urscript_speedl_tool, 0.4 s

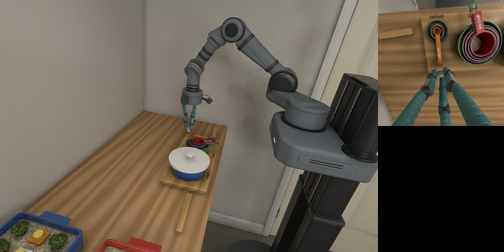R 48 514 1019, 1 100 0, 41 0 -91, 20. Base. Camera 608, 4 45 89, 100 -9 0

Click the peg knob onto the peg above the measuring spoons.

speedl(in_tool([0.014, 0.009, 0.003, 0.00, 0.00, 0.00]), a=5)
rq_move(233)
set_base([0.000, 0.000, 0.000])
